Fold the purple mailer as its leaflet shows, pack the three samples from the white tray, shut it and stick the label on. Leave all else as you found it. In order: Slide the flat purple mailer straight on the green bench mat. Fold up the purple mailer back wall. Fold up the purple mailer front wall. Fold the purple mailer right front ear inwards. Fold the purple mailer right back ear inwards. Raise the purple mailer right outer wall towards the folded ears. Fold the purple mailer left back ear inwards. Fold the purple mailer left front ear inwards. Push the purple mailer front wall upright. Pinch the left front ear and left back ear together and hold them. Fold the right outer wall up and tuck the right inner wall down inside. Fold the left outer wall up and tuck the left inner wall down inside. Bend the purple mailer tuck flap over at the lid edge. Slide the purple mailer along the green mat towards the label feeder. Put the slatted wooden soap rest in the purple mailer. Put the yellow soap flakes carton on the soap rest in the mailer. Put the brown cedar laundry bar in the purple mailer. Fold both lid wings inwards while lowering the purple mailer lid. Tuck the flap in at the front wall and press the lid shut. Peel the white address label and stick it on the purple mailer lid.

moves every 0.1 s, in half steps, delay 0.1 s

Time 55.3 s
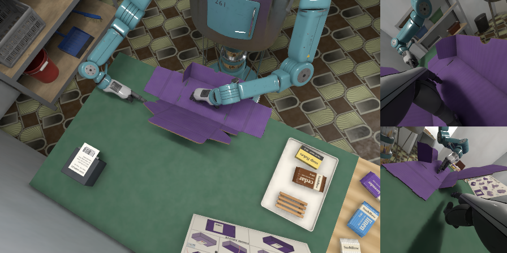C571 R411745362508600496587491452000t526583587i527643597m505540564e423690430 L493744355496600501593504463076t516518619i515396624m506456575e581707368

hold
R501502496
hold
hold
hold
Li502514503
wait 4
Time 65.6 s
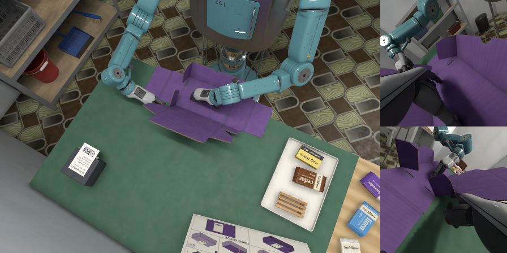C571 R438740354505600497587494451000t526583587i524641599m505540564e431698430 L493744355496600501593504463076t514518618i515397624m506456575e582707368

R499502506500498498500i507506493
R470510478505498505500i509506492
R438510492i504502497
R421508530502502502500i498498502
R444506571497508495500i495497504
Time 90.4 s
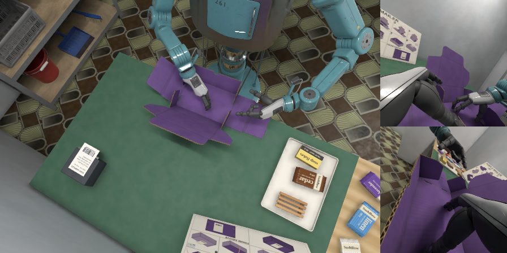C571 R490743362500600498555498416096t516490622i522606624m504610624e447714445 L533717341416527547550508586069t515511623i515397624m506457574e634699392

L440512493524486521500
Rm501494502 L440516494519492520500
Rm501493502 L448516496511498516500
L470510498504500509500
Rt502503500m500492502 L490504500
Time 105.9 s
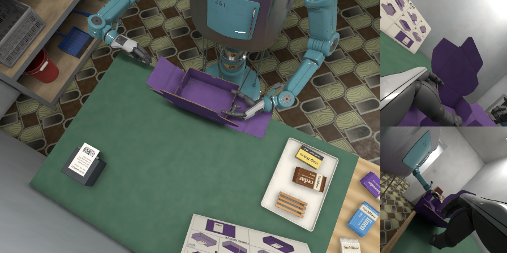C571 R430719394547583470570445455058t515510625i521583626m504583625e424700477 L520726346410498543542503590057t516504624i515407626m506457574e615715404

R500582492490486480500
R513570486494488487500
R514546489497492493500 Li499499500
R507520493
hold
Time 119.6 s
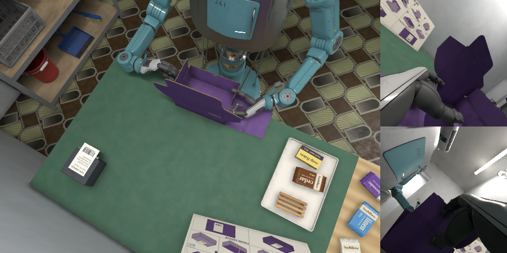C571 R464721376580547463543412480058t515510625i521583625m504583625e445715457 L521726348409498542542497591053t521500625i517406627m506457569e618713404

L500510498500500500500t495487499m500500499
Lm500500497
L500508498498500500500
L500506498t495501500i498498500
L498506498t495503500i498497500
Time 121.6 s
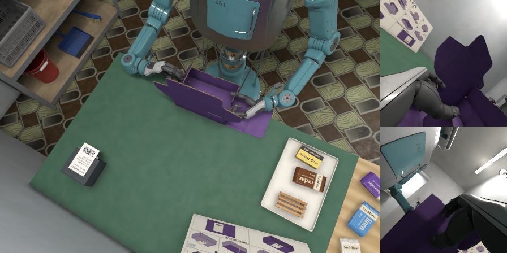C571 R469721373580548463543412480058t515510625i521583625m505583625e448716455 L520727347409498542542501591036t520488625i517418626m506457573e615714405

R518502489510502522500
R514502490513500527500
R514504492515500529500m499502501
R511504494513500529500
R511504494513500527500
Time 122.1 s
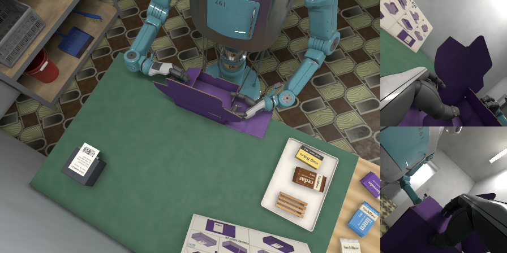C571 R473723371568566468560425472058t515510625i521584625m504583625e445715456 L520727347409498542542501591036t520488625i517418626m506457573e615714405

R509506494513500527500
R509508494513500529500
R509508494513500529500m500501501
R509508494515500529500
R509508494515500527500
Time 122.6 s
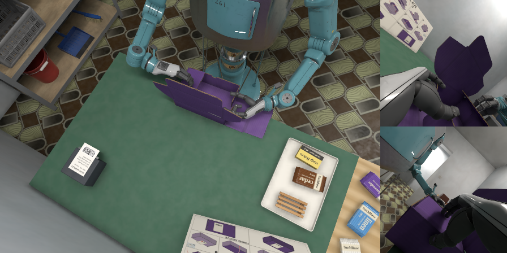C571 R475725370548585477577447464059t515510625i521584625m504584625e440712454 L520727347409498542542501591036t520488625i517418626m506457573e615714405

R509510496513500527500
R509512496513500529500
R507512495513500529500m501500500
R507510495513500529500
R507510497513500527500
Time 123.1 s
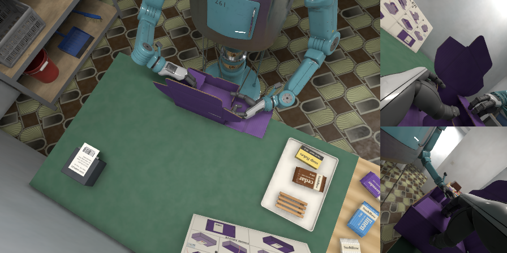C571 R476728369524596489587473459059t515510625i521584625m504584626e436709448 L520727347409498542542501591036t520488625i517418626m506457573e615714405

R507512497513500527500
R507512495513500527500
R505510495512500525500
R503508496509500518500
hold
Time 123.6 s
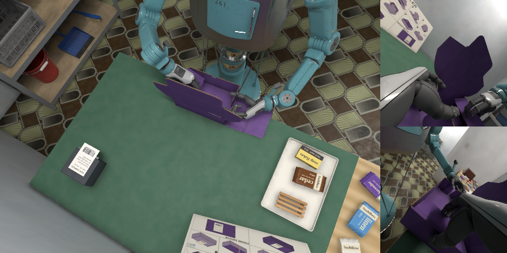C571 R477730369500600500591500458059t515510625i521584625m505584626e436706440 L520727347409498542542501591036t520488625i517418626m506457573e615714405

Rm499499500
hold
Ri500498501
R500506500503500505500t500504500i500494501m500495500
R500512500506500513500i500495500
R498514500509500518500t500504500i500495500m500495500
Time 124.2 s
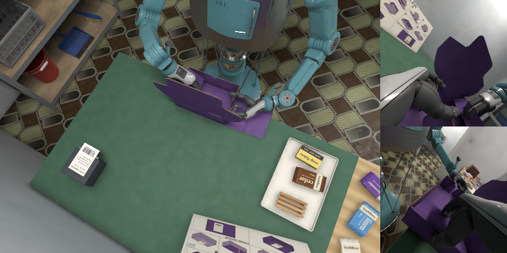C571 R477731369495600502591505458057t515510625i521582626m504583626e436706438 L520727347409498542542501591036t520488625i517418626m506457573e615714405

R498514502510500520500t500499500i500495500m500494500
R496516501508500514500t500506499i500496499m500498499
R496518501503500507500i500497499
R493518503t500507499i500496499m500498499
R493518503t500505500i500496500m500497500
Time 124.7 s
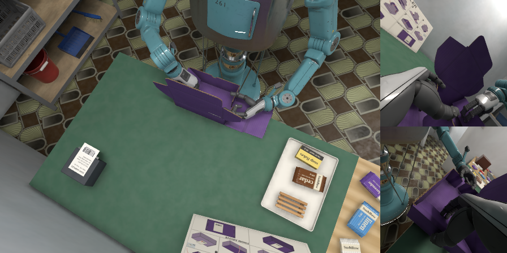C571 R476735370483598508589519459046t515516624i521576625m504578625e437705435 L520727347409498542542501591036t520488625i517418626m506457573e615714405

R494518501t500504500i500496500
R494518501t500504500i500497500m500497500
R494518501t500504500i500496500m500497500
R496516501t500504500m500497500
R496512501498500498500t500504499i500496500m500497500
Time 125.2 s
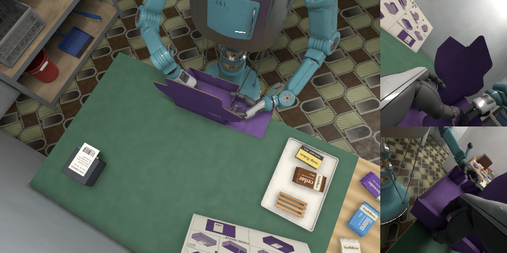C571 R474739370483598508589519458036t516521624i521571625m504574625e436706437 L520727347409498542542501591036t520488625i517418626m506457573e615714405

R494506501497500493500t500504499i500496500m500497500
R493502503496500489500m500497500
R493498503494500487500t500504500i500495500m500497500
R491496502493500484500t500505500i500494499m500497500
R491494504491500482500t500506499i500493498m500497499
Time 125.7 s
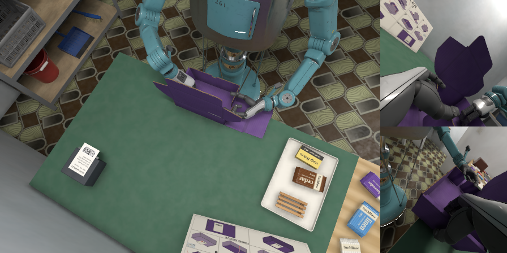C571 R473740371490599505590512458029t516526623i521569625m504570625e435707441 L520727347409498542542501591036t520488625i517418626m506457573e615714405

R489490502493500484500t500506499i500491498m500495499
R489490502494500489500t500507499i500490498m500495499
R491490502496500491500t501506499i500490498m500495499
R491488502496500491500t501508498i500488497m500494498
R493486503498500491500t501509498i500487497
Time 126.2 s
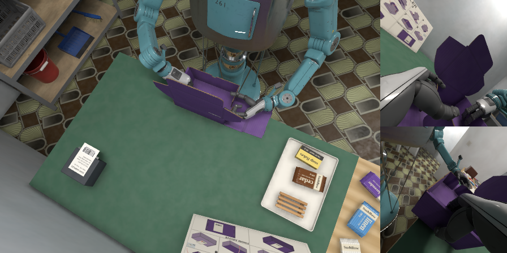C571 R472738371502600499591498458023t515530623i521567625m504568625e433707446 L520727347409498542542501591036t520489625i517418626m506457573e615714404

R493486503497500493500t501510497m500493498
R496490501497500495500t501512497i499487496
Rt501513496i499486495m501493498
Rt501514496i499485495
hold
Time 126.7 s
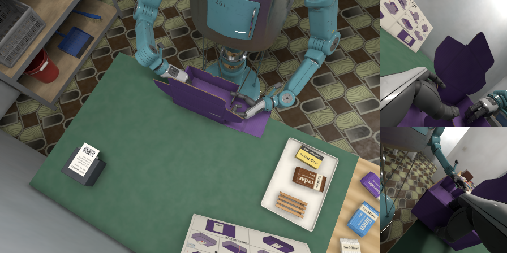C571 R471736372507600497590492458021t515530623i521566626m504567625e433707448 L520727347409498542542501591036t520489625i517418626m506457573e615714404

Rt502516495i499484495m500493498
R498496500498500498500
R498492500499500496500t502518494i499483494m500492497
R498492500499500496500
R498492500499500496500t502520494i499481494m500491497
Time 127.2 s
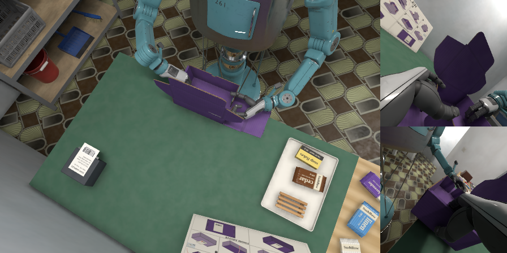C571 R471735372509600496590490458019t516531623i521565625m504566625e433707448 L520727347409498542542501591036t520489625i517418626m506457573e615714404

R498494498499500496500
Rt503520493i499482494m500492498
Rt503522491i499482493m501492497
Rt503523491
Rt503524491i500484494m500494498
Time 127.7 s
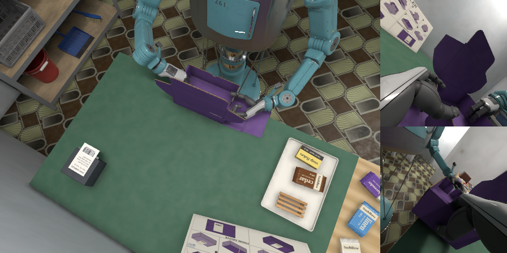C571 R471734372511599496590488458008t516535622i520558624m504559624e432707449 L520727347409498542542500591036t520489625i517418626m506457573e615714404

Rt503523490i500486494
Rt503524489i499484493m500495498
R504498499498500498500t503525489m500494498
R504494499497500495500t504526488i499483492
R505494497
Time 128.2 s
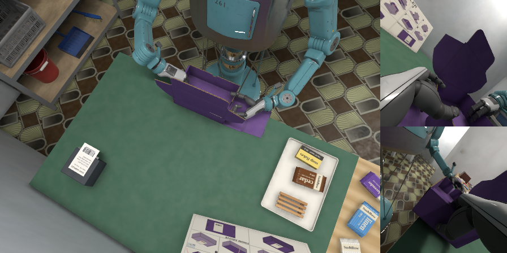C571 R471734372511599495590488458004t515537622i520556624m504557623e432707449 L520727347409498542542501591036t520489625i517417626m506457573e615714404

R505494497499500496500t505527487i500482492m501493497
R504496499499498496500
hold
Rt500528486i491482491m500494497
hold
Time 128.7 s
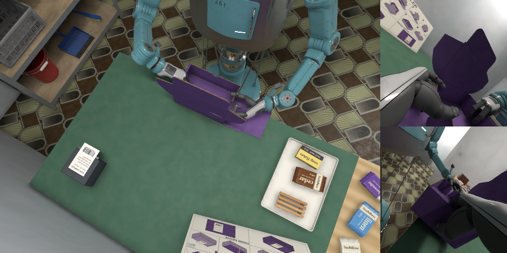C571 R471733372514599494590485458004t520537623i529555624m505556624e432707449 L520727347409498542542500591036t520489625i517417626m506457573e616714404

Rt499527487m500495497
R503508496503500507500t500519492i496485493m500496498
R505518495509500516500t500513495i497489495m500498499
R507526495512500523500t500509497i498492497m500499500
R507528495512500525500t500506498i499495498m500501500
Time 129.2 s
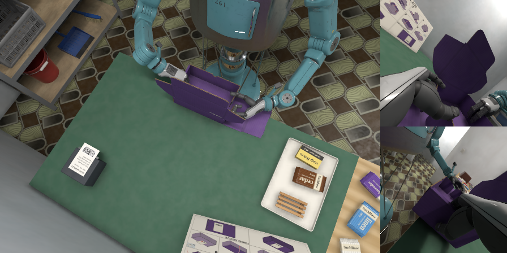C571 R471735372508600497590491458004t516537622i521556624m504557624e432706448 L520727347409498542542501591036t520489625i517417626m506457573e615714404

R507522495510500522500t501505499i500498499m500502501
R507514495507500518500t501504499i500499500
R507508497504500511500t502504499i499500500
R504506499503500507500t501504499
R504504499t501504499i500501500
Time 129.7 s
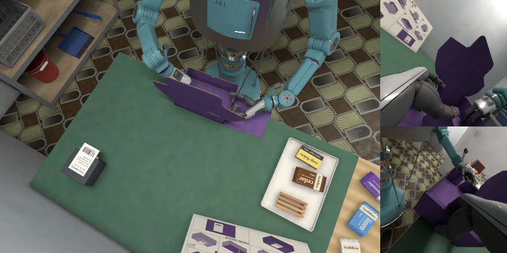C571 R471739372491599504590510458008t516534624i521555624m504559625e433706443 L520727347409498542542501591036t520489625i517418626m506457573e615714404

R504504499502500502500t501506499i501499500m500499500
Rt501505499i501499500
Ri500499500
Rt501504499
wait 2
Rt500502500
Rt500499500i500501500
Rm500501500
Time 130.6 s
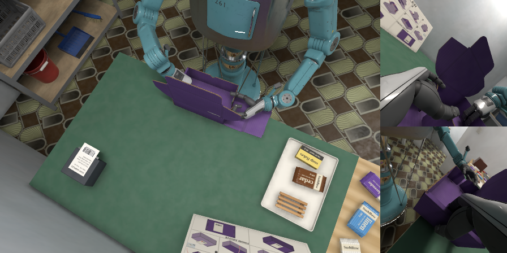C571 R471740372489599505590513458009t516533624i521556624m504558625e433706442 L520727347409498542542501591036t520488625i517418626m506457573e615714404

R502502498t500499500i500502500m500502500
Rt500498500i500503500m500503500
Rt500497500i500505500m500505500
Rt500492500i500510501m500509501
Rt500494500i500509501
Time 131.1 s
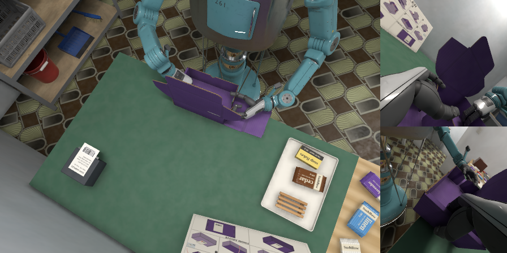C571 R471740372489599506590513458015t515530624i521559624m504561625e434706442 L520727347409498542542501591036t520488625i517418626m506457573e615714404

Rt500497500i500507501
Rm500502500
hold
hold
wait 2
R500488500496500491500
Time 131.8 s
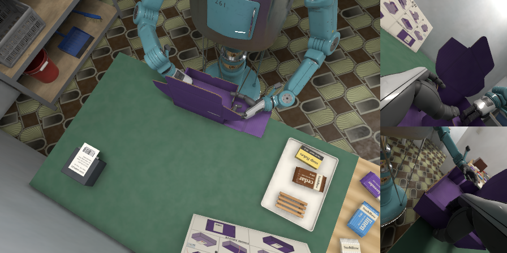C571 R471740372489599506590513458029t515525624i521569626m504569625e434706442 L520727347409498542542501591036t520488625i517418626m506457573e615714404

R499472504491500482500
R499452504491500482500
R500434502496500489500
R498426500
R494428501
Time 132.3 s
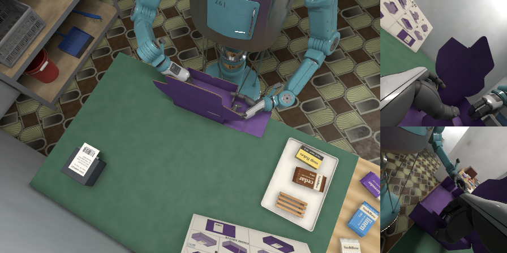C571 R472728372500600500590500457029t515525624i521569626m504569625e431705444 L520727347409498542542501591036t520488625i517418626m506457573e615714404

R485448505
R473474511
R476492510
hold
R498500500
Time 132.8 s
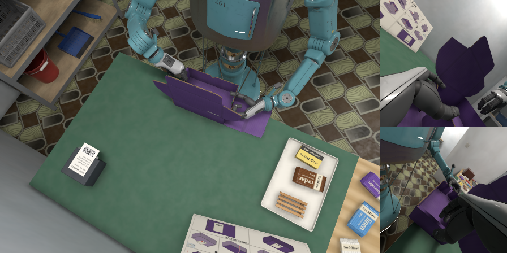C571 R467719374500600500590500457029t515525624i521569626m504569625e427701443 L520727347409498542542501591036t519488625i517418626m506457573e615714404

hold
hold
R496512499
R494522501
R494526501500498500500
R496524501
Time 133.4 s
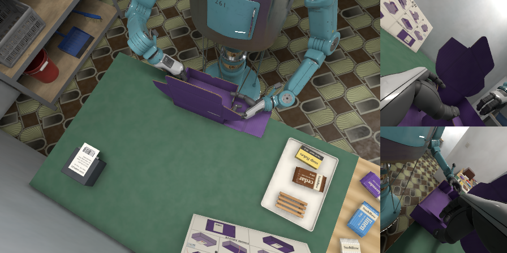C571 R466721374500600501590500457029t515525624i521569626m504569625e427701444 L520727347409498542542501591036t519488625i517418626m506457573e615714404

R496524501
R493528503m500501501e508510514 L500508498
R491536504m500502501
R491540504i501502500m500502502
R489540506m500503503
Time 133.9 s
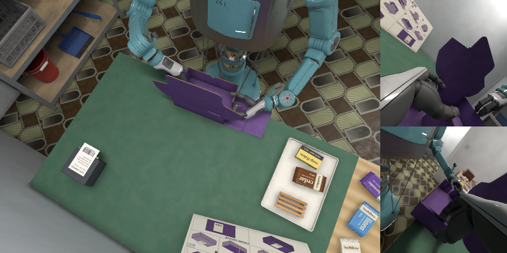C571 R466724374502600498591498458028t515525624i521568625m504568623e428702446 L521727347409498542542501591036t519488625i517418626m506457573e615714404

hold
Ri500503502m499504504
hold
R491536504t500496500i501507502m499509505
R493526503t500490500i501514501m499516504 L492508500
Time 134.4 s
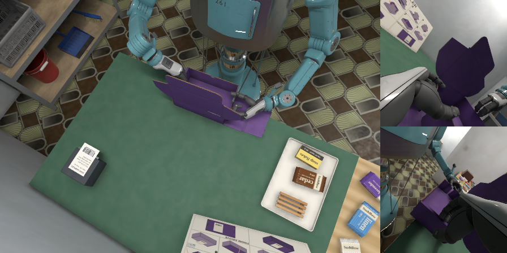C571 R466724374503600497591496458029t515525624i521569625m504568623e428703447 L521727347409498542542501591036t519488625i517418626m506457573e615714404

R496516501t500485500i501522500m500523504 L487506506
R500502500t500486500i501525499m500526503 L487494506
R505488497i500510500m499528503 L494482501
R516472491502502502500t500496500i499498500m500510500 L513468494497500493500
R529466487m500494499 L532462490492500486500t499502500i500499500m500500501
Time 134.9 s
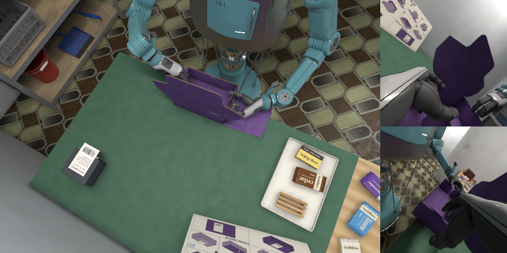C571 R466723374500600500591500458070t515509624i522593625m504594627e427702445 L518726348409499542542500591038t516490625i515416626m506457573e616714404

R556480474500506500500i500495500m500490499 L554472486486500479500e574452474
R579498460500510500500i500498500m500493499 L566488484481500474500
R583524459500510500500m500497499 L566496494474500477500
R572546465500510500500 L558500505467502483500
R543574480m500499500 L548502515464502487500
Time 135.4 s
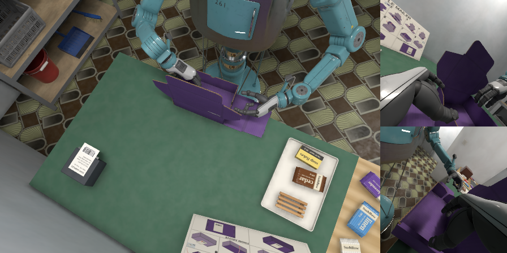C571 R481721367500600500588500453065t515507624i521586625m504587625e435704434 L532721345411522540542505590040t515491625i515415626m506457574e633703400

R516590493 L542504516463502491500
R502582500 L541504518461504490500
R500562502 L541504520461504490500
R498544502 L541506518463504491500
R498534502 L541506518463504493500
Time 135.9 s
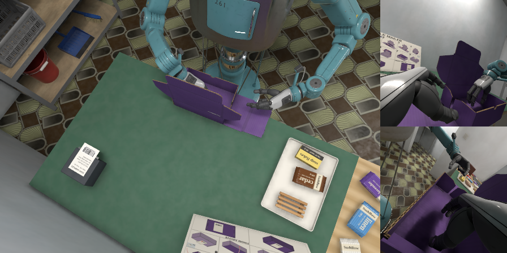C571 R487740364500600501587500450064t515507624i521586625m504586625e441709438 L544722349415543531546532583040t515492625i515415626m506457574e637701411

R500526500 L541504518461504492500
R500526502 L541504520461504490500
R498528502 L541506518463502491500
Rt500502500m500502501 L540508516463502491500
Rt500503500m500503501 L536506515467504492500
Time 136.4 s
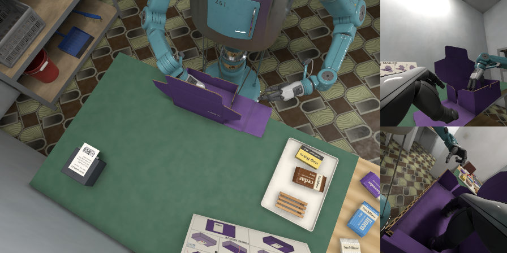C571 R487743364500600500587500451064t515505624i521585625m504584625e441709439 L556724354420558515552554566040t515492625i515415626m506457574e636700424

Ri500502500 L530504512471504492500
Rt500504501m500504501 L517504507483502495500e501494516
Ri500502501 L506502501
Rt499504501m499504501
Rt499504500m499505501
